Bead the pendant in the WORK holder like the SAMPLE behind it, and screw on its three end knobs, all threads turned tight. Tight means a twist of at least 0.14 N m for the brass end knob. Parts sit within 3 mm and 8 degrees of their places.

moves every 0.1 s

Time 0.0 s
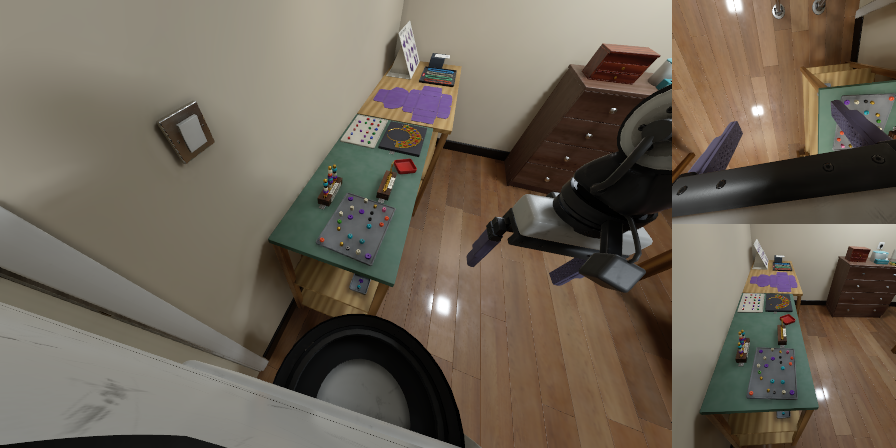C552 R570581289500600500403500525110e579547203

hold
B503498498
B512492494
B525483488
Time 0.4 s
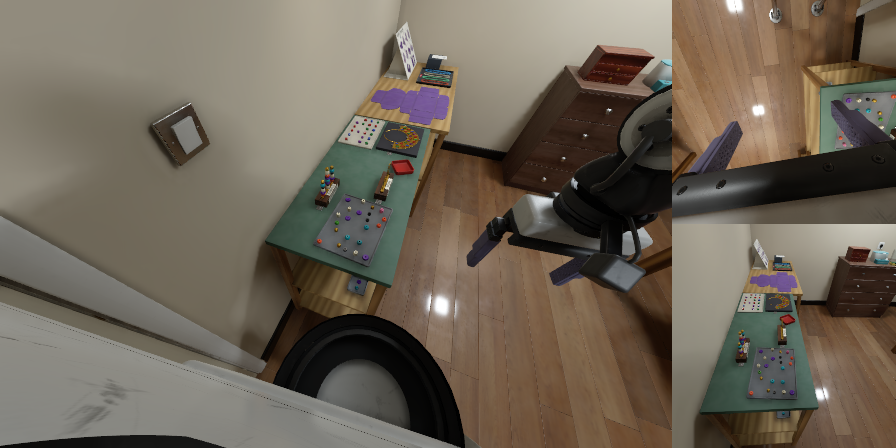C552 R570581289500600501404500527110e578548203

B537474482
B545468478
B550465476
B552464475
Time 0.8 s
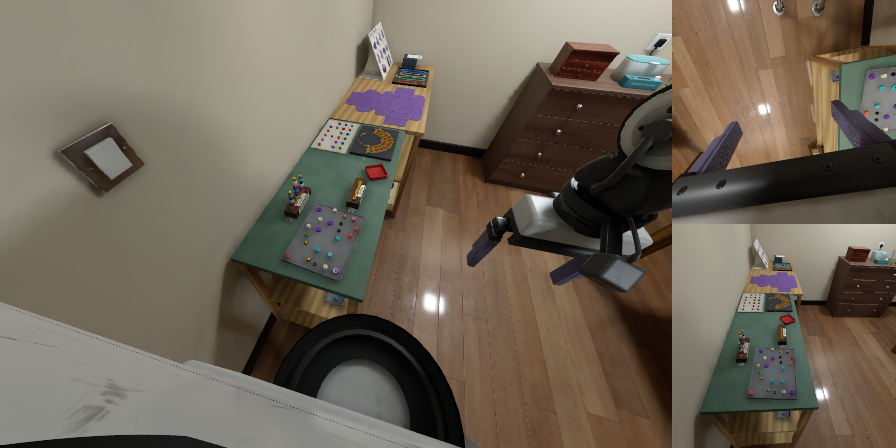C552 R574581288500600500404500529110e578548200

B550465476
B544469478
B535476482
B523484488
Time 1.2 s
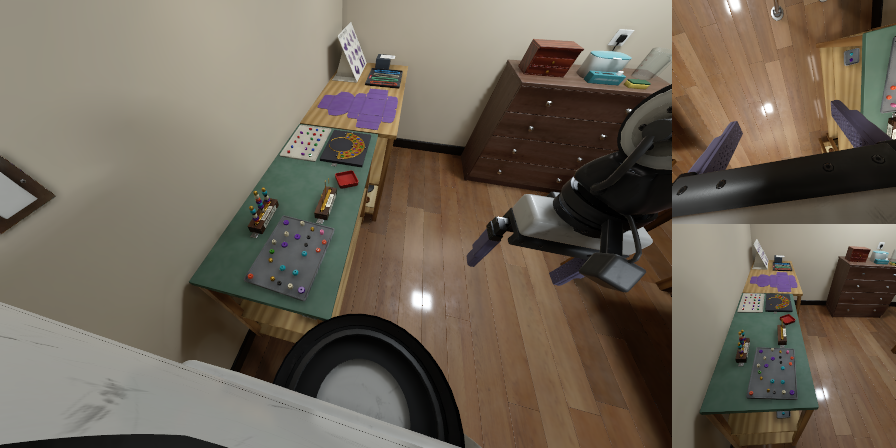C552 R574581288499600500404499528110e579547201

B511492494
hold
hold
hold
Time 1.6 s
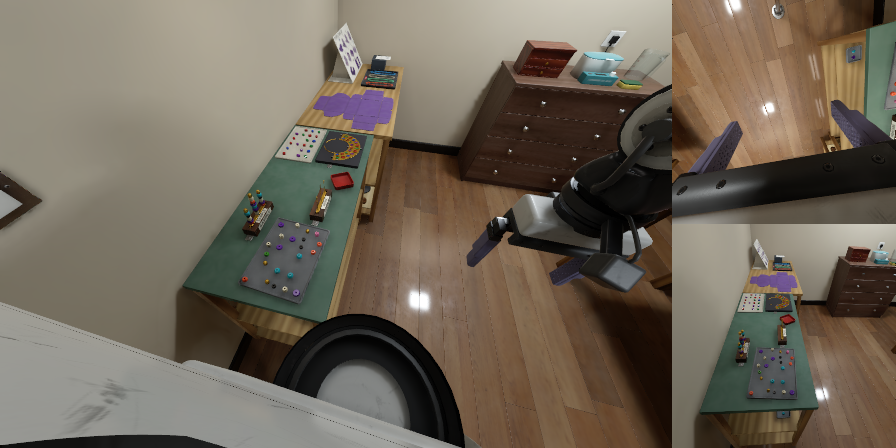C552 R569579292500600500403500526110e578546206

hold
hold
hold
R491503507502498500460
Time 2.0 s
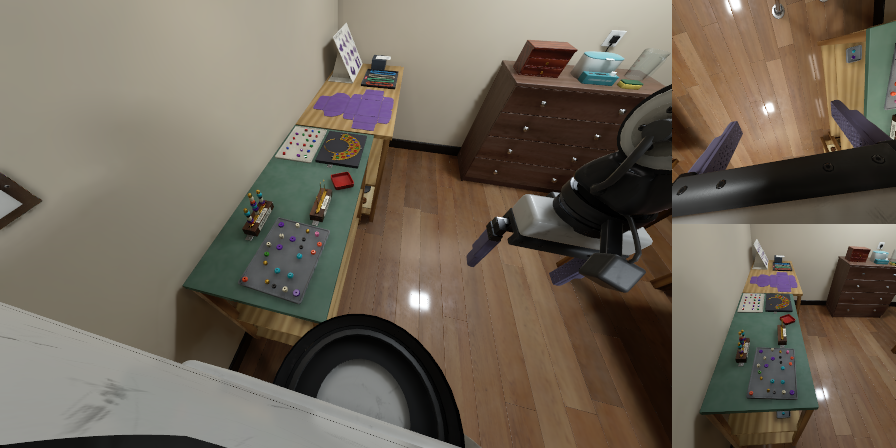C552 R569580293500600501403500526110e577546206

R481507515504495501460
R470512525506491501460
R462515532507489501500e514502525
R456517536508487501500e515500530
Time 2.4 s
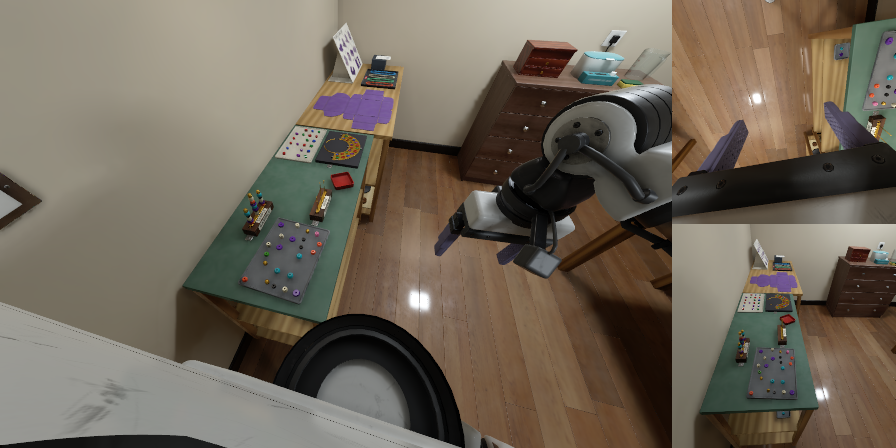C552 R556585304498600509401497513087e582547213

R455517536509487502460e515502534
R455516536510487502460e515504537
R455516536510487502460e513502540
R454516537509487502474
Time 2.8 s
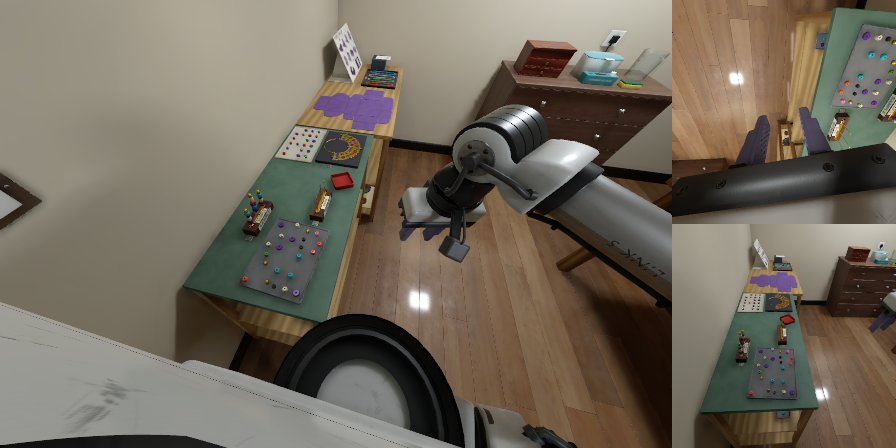C552 R537592319493598521400494494030e588547229

R454516537509487502500
R454516537509487502500
R454517536510487502500
R454516537510487502500
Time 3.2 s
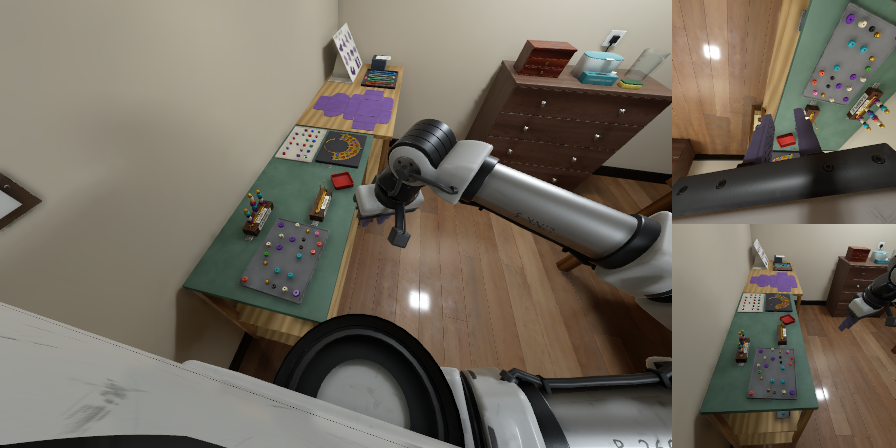C552 R518598334486594531403494475025e591548250

R455516537510488502500e495499554
R455515537509488501500
R455515536509487501500
R455515536510487502500
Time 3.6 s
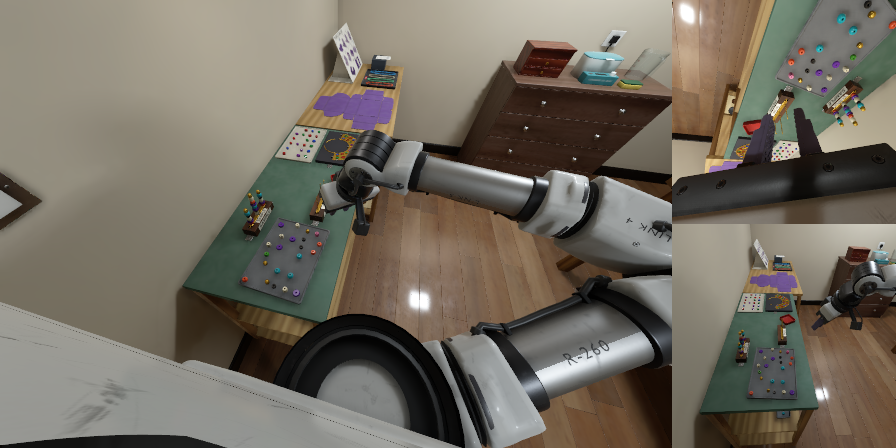C552 R500605349478590539410497457025e588547273

R457515534509488502500
R465512528507490501500
R475508520505493501500
R488504511504497501500
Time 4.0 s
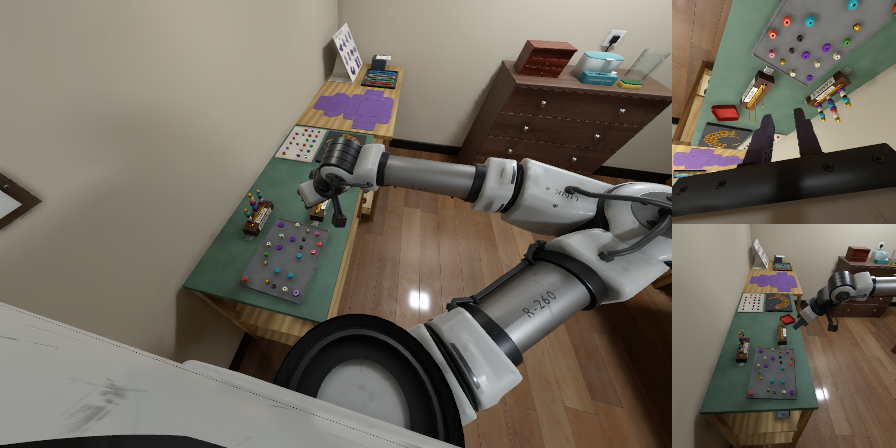C552 R486609359472586543416500446025e582551290

hold
hold
R500500501500500500500
R500500501
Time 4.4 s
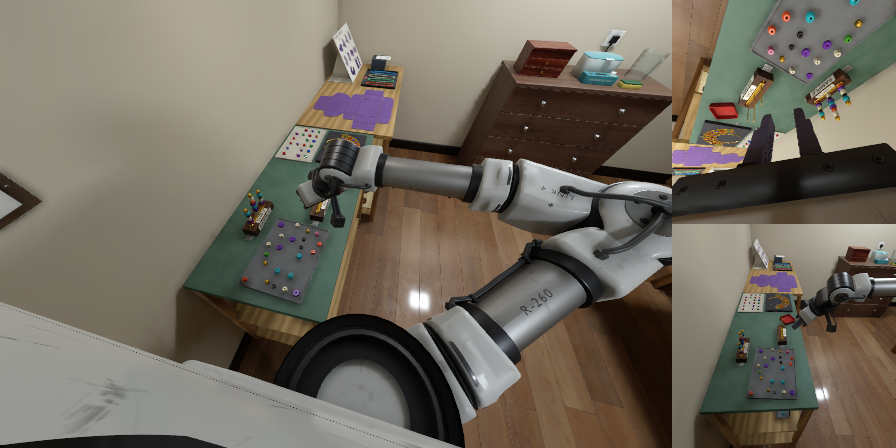C552 R486610359472585544416500446025e582551291

R500501500499502500500
R501510501496516503500
R502521502493531506500
R502529502490543508500
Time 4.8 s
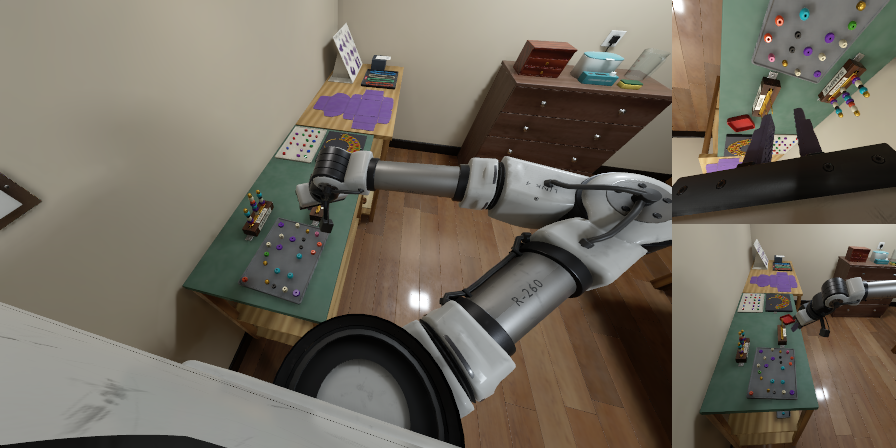C552 R487615360480587545404492472025e580551295

R503531502488549509500
R502532501488551509500e480515534
R502533501488551509500
R501533500488551509500
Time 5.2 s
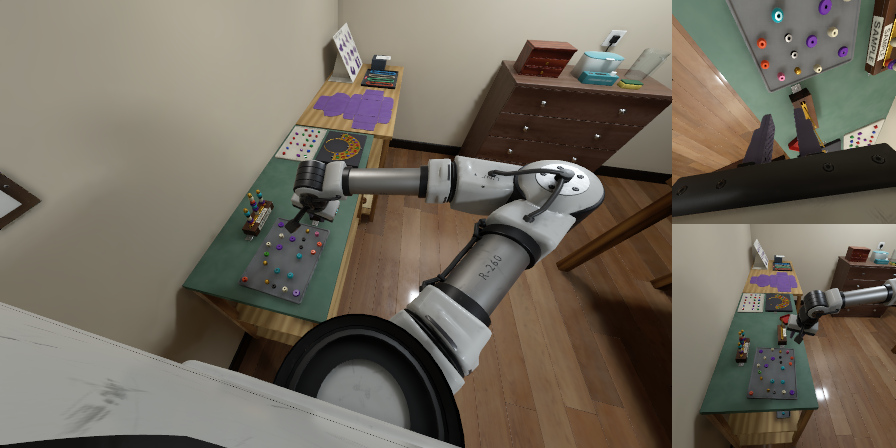C552 R487629360499593537412481544025e573556307

R501533499488551509500
R500533498488551509500
R500533498488551510500
R499533499488551510500
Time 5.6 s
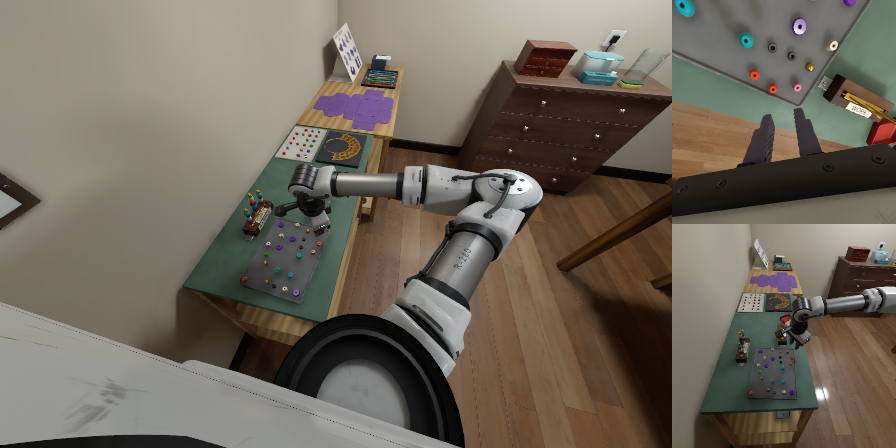C552 R488643359506598518467485593025e567566316

R498532499488550509500e495536508
R497529498489546508500
R497524499491539507500
R499514500495524504500
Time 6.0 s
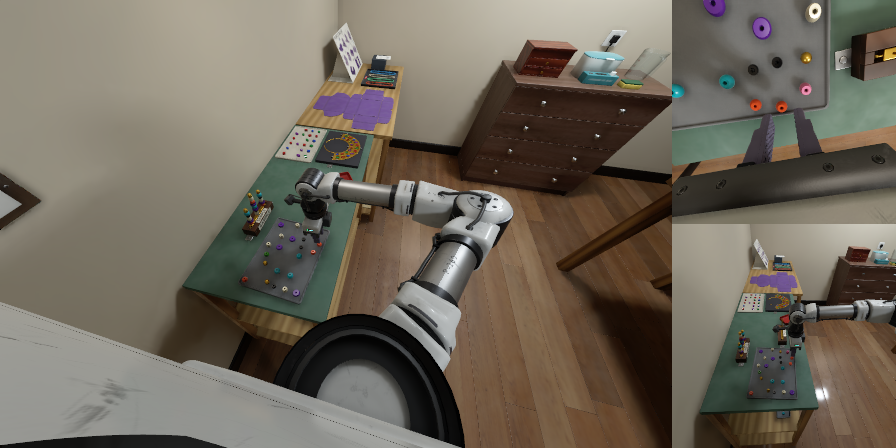C552 R487654359501600500528500596025e565580318

hold
hold
hold
hold
R499505500
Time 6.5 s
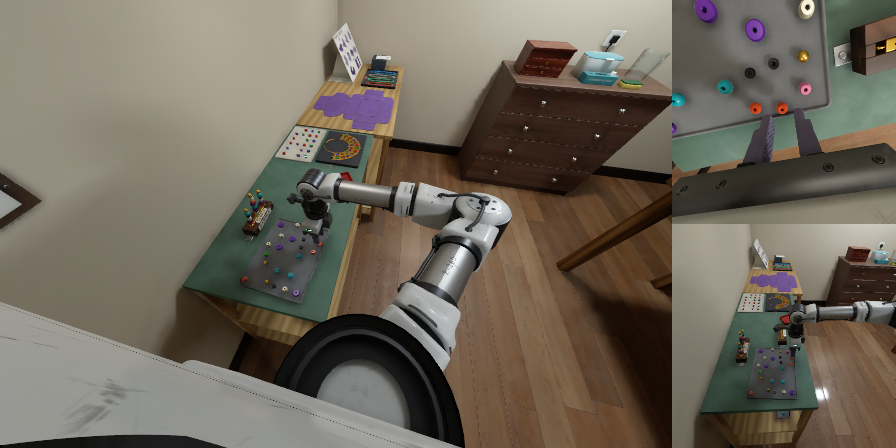C552 R487654359500600500531500595025e565581318

R499511499
R500514499
R500514499
R500514499
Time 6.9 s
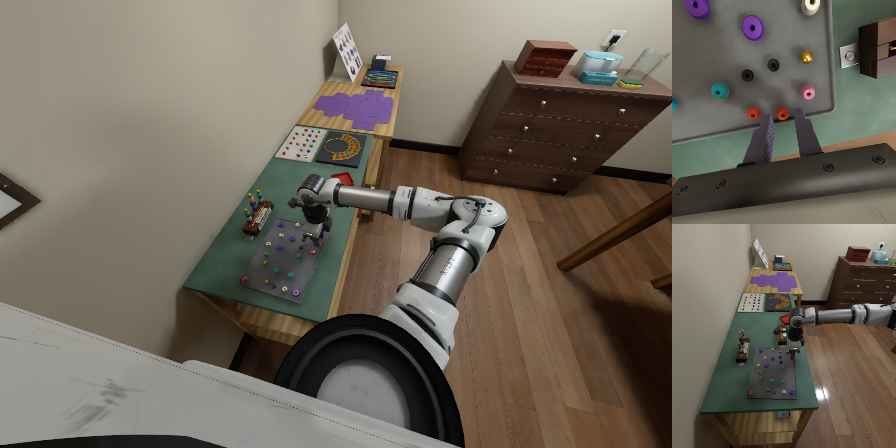C552 R486659359500600500530500595025e565583318

R500513499
hold
R500502500
hold
R500500500500500500486
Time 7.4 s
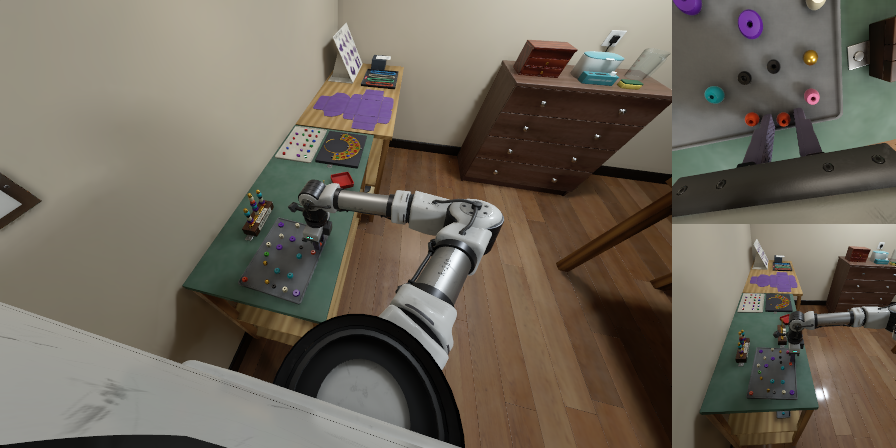C552 R486663358500600500530500595025e564585318

hold
hold
hold
hold
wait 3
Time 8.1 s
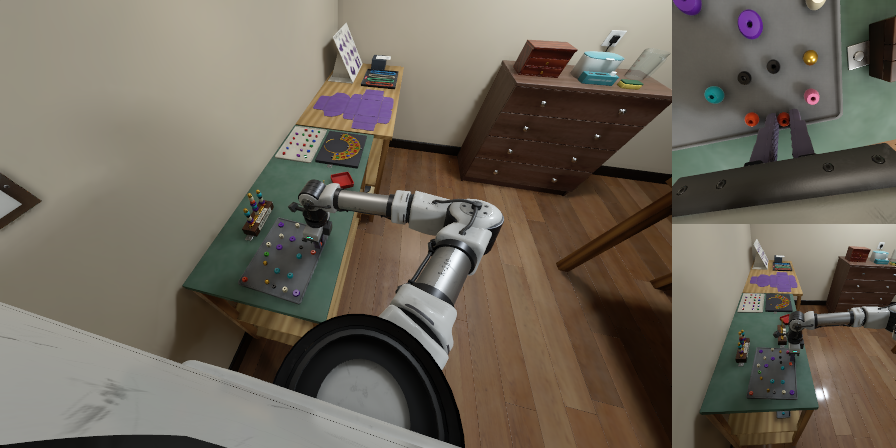C552 R486663358500600500530500595015e564585318

R500490500
R500479501
R500466508
R501459516
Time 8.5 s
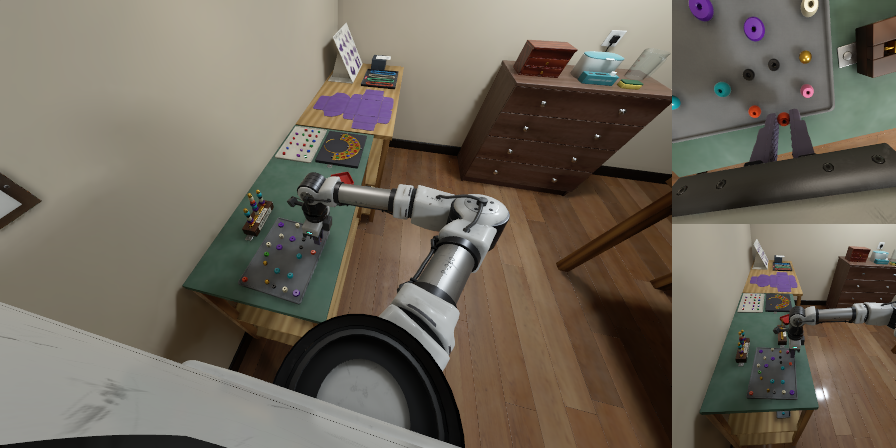C552 R486657359500600500530500595015e565581318

R501457527500499500500
R501460535
R501463539500499500500
R502465541500499500500
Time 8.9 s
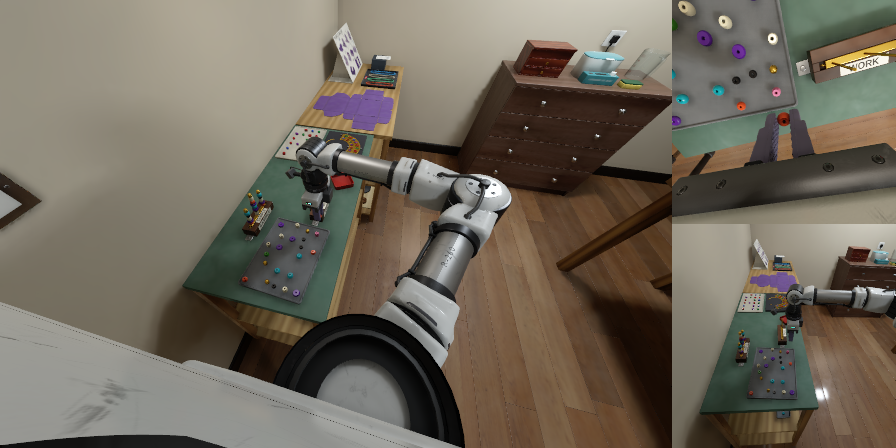C552 R487638373500600500529500596015e561572322

R502470544500498500500
R502475547
R502486550
R503494553501499500500
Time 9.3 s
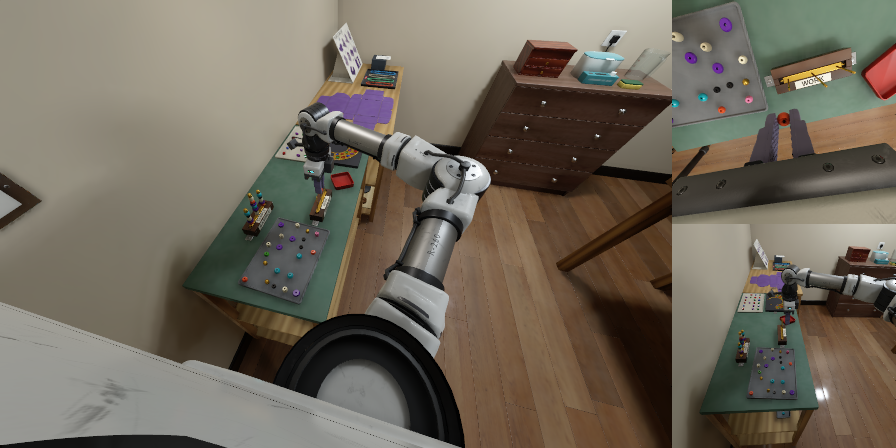C552 R488628389500600499528501596015e551568328

R503500553
R502501550501499500500
R502501540
R502501528
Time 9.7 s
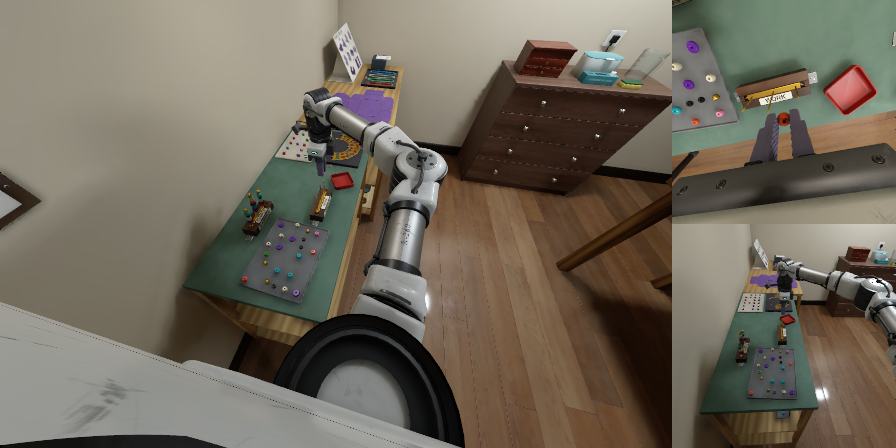C552 R489628412500600499526501596015e536569335

R501501514
R500501505
hold
hold
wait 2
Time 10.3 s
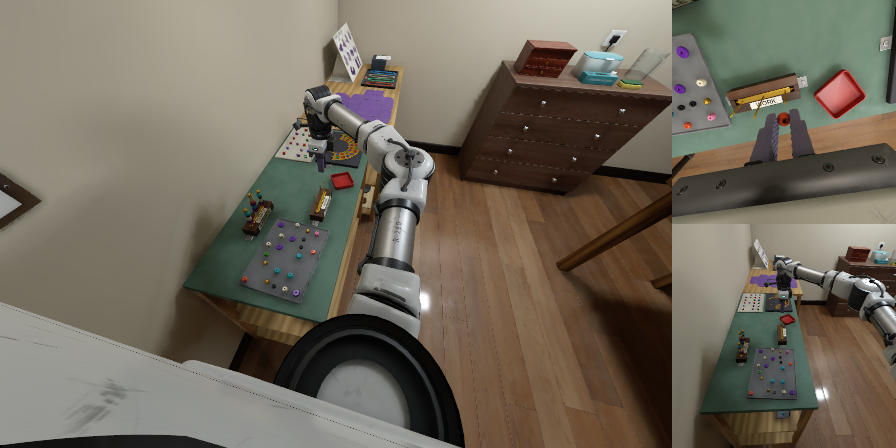C552 R489628415500600500526500596015e533569337

R501508501
R501516501
R501522501
R500522501
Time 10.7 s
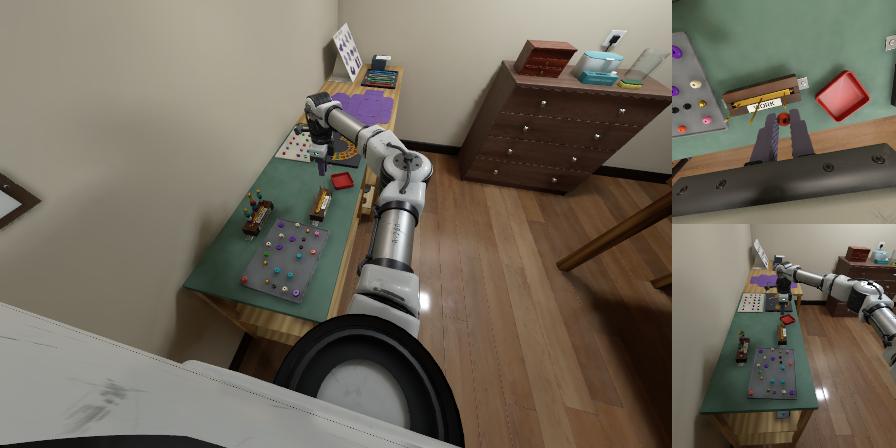C552 R490633416500600500526500596015e533572337

R500518501
R500514500
R500512500
R500514500
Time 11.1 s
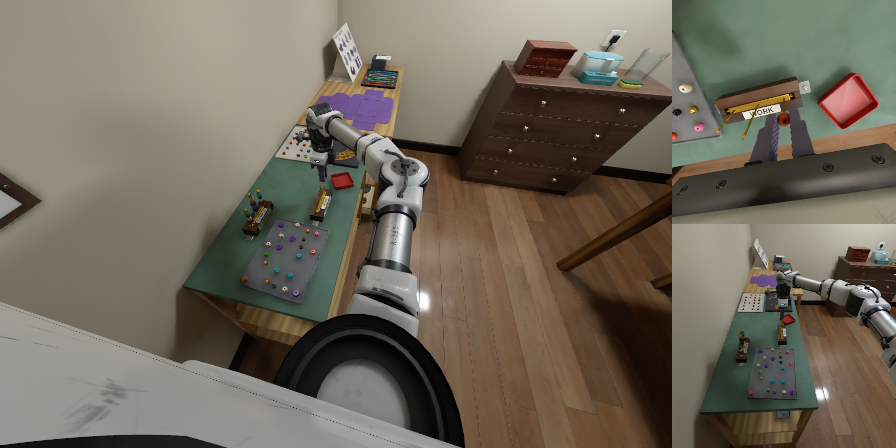C552 R490640416500600500526500596015e533575337

R500523501
R500531500
R500531500
R500524500500500500510
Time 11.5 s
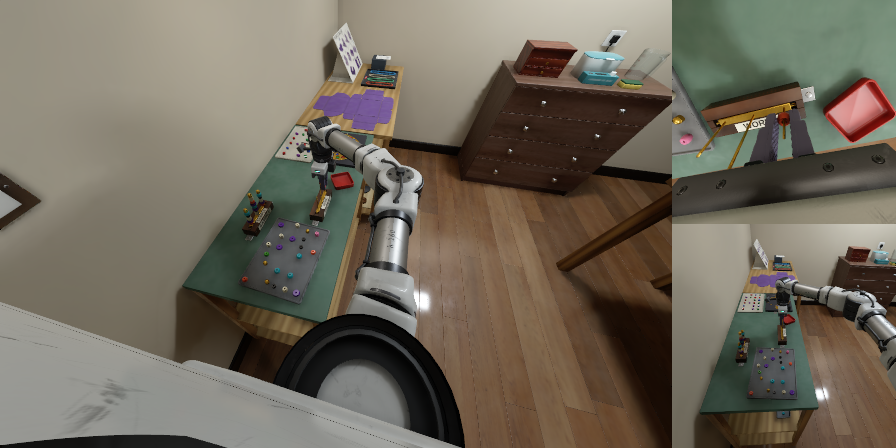C552 R490651416500600500526500596015e532581337

R501513500500500500508
R500505500
hold
hold
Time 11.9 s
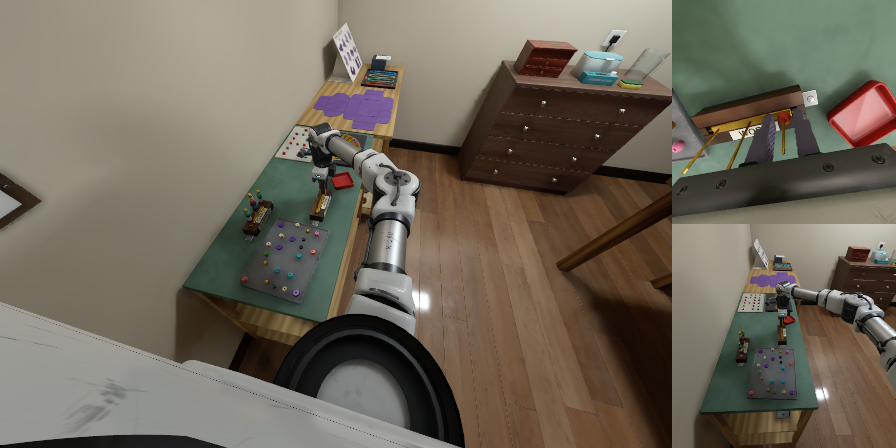C552 R490654416500600500526500596023e531583337

hold
hold
hold
R500490500
R500478500
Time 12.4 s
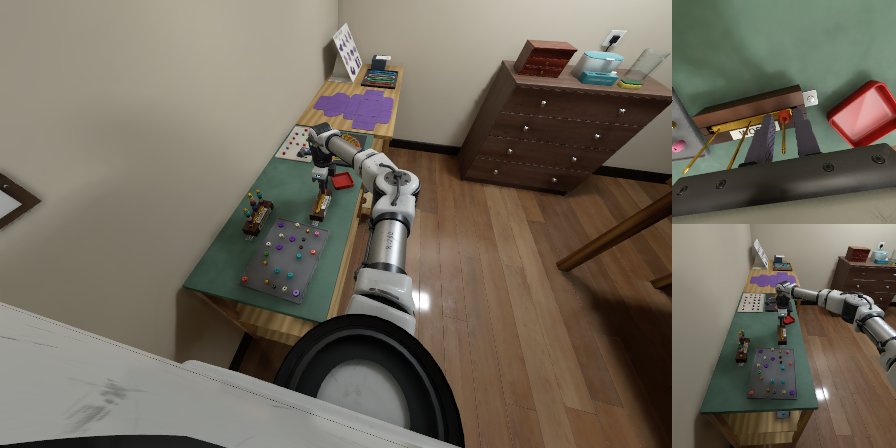C552 R490654416500600499526500596023e531582337

R500463500
R500455499
R498454494
R494460488
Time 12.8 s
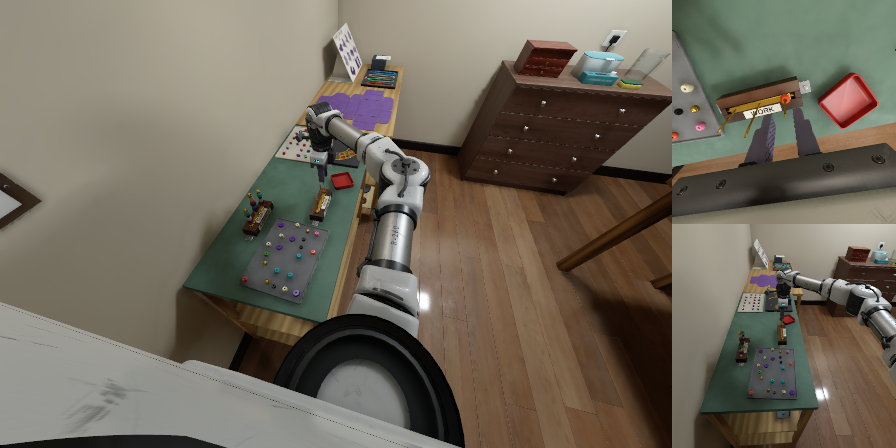C552 R490636415500600500526500596023e533573337

R488475476e516491494
R483489466500500500506e520495492
R479498458e520498492
R477501454
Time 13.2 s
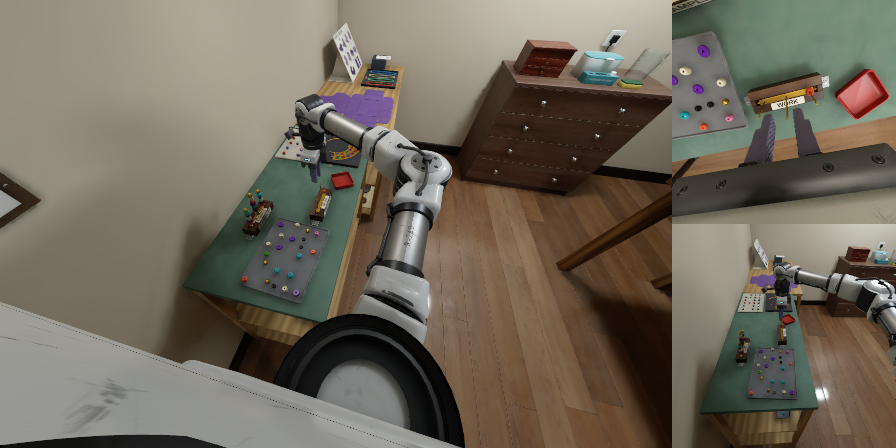C552 R483629403500600500526500596023e541570334

R476502454
R478508457
R480519461
R482531464
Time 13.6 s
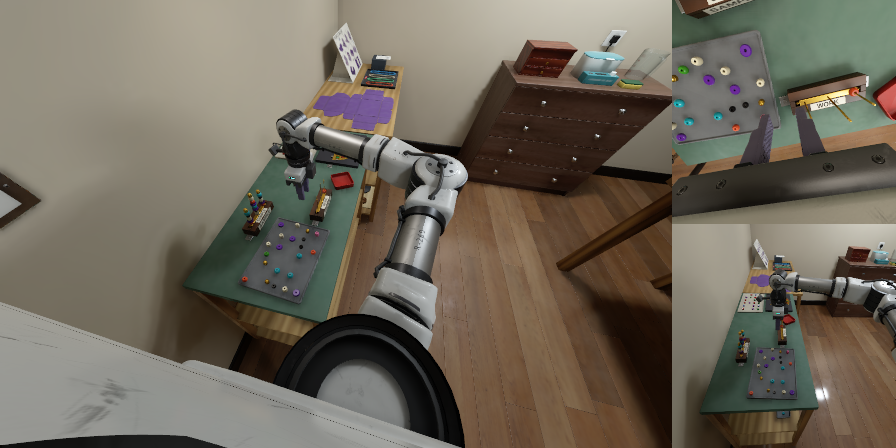C552 R474632385500600501526499596029e546571331

R483538466
R483540468
R484540469
R485537472
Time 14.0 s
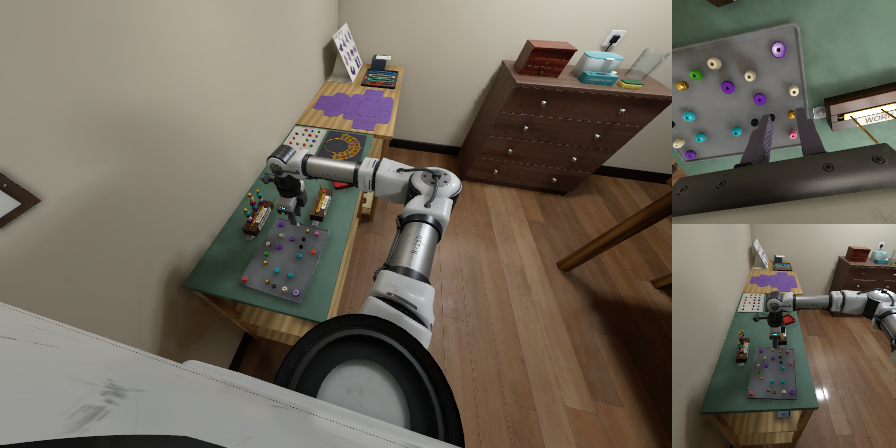C552 R467648371500600500526500596029e546578331

R488530478
R492521484
R496511491
hold
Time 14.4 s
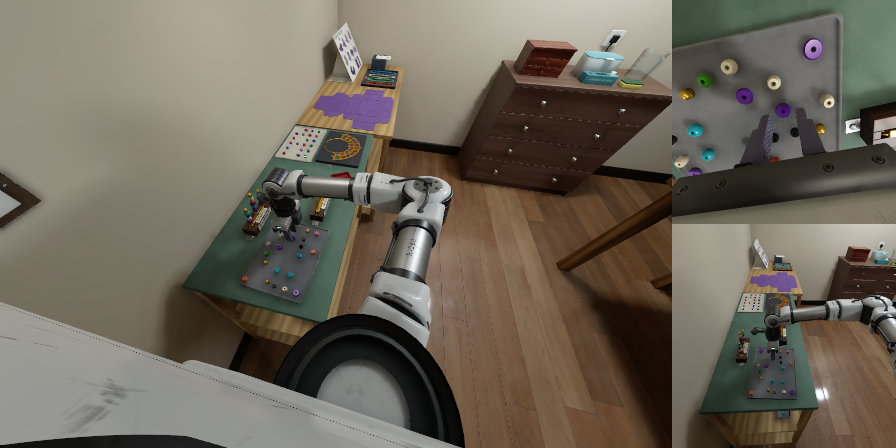C552 R463658364500600500526500597029e545583331

hold
hold
R500505501
R500511501
R500514500
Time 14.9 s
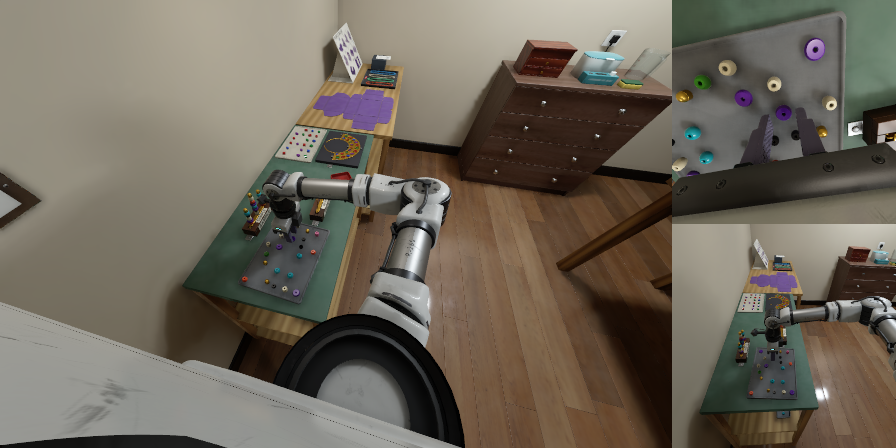C552 R463660364500600500526500596029e545584332

R500512500
R500507500
hold
hold
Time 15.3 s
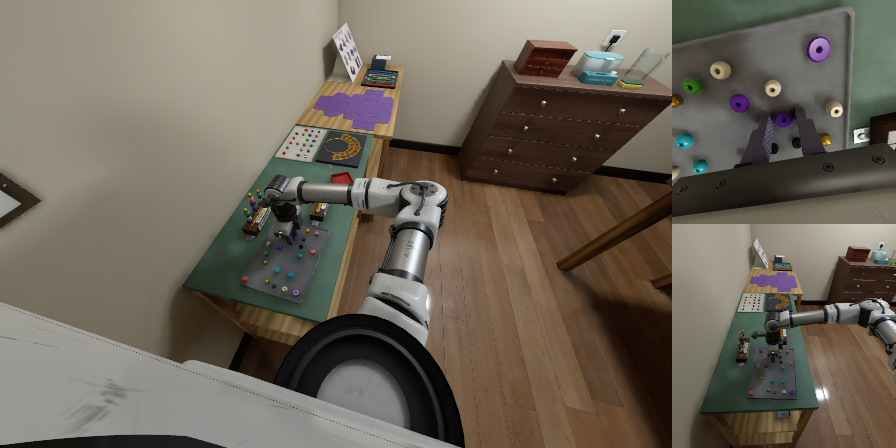C552 R463663364500600500526500596029e545585331

R500500500500500500487
hold
hold
hold
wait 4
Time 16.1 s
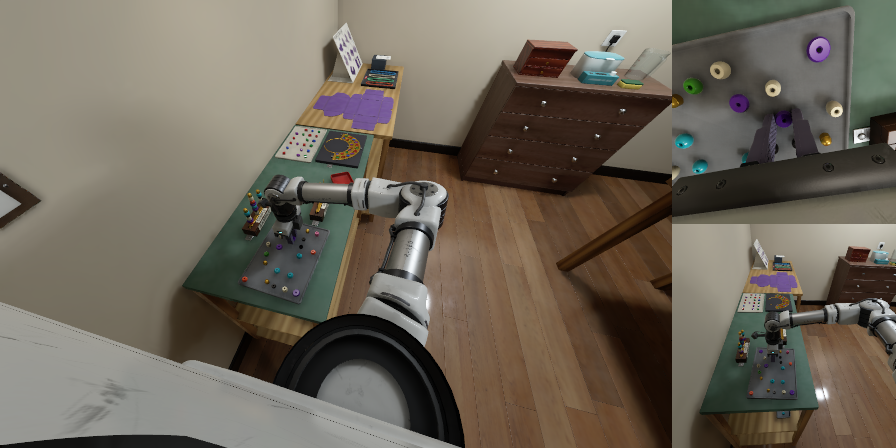C552 R463663364500600500526500596021e545585331

R500490500
R501478502e501493500
R504465508
R508459516
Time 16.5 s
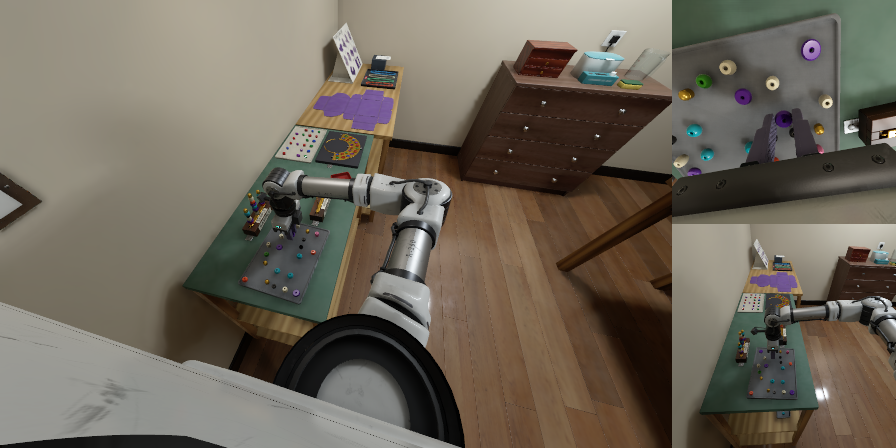C552 R463656365500600500526500596021e546583331

R513458526
R516461532
R518464536
R519465537
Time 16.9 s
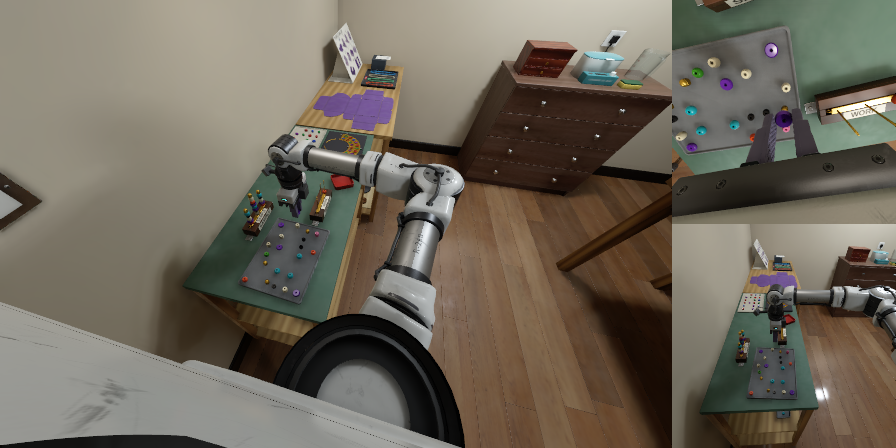C552 R470639378500600500526500596021e547574331

R520469539
R521475542
R523486545
R524495547
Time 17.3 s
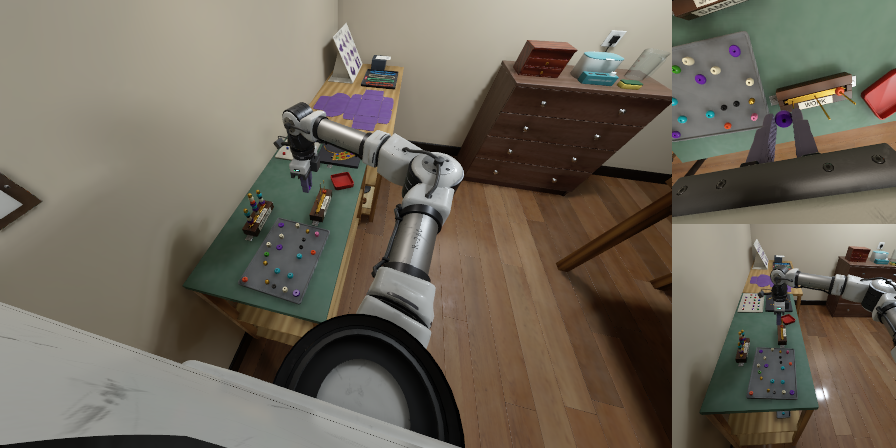C552 R479629395500600499526501596021e543569332

R524500547
R523501545
R519501536
R513501525
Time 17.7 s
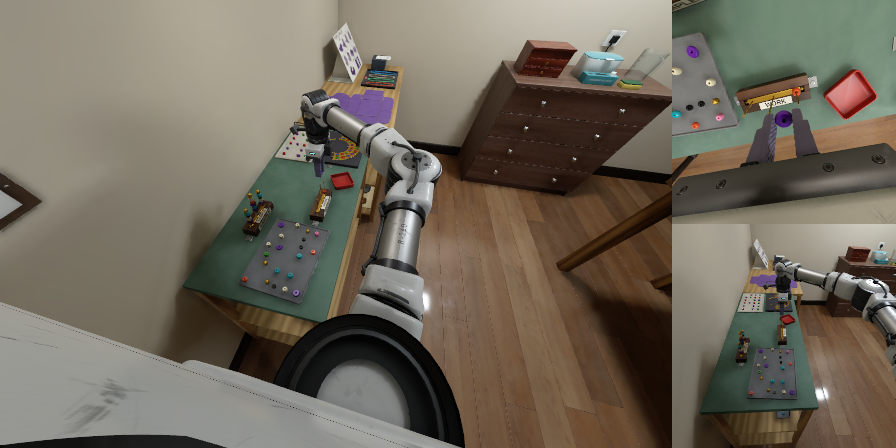C552 R488629412500600499526501596021e535570336

R507501513
hold
R500500501
hold
hold
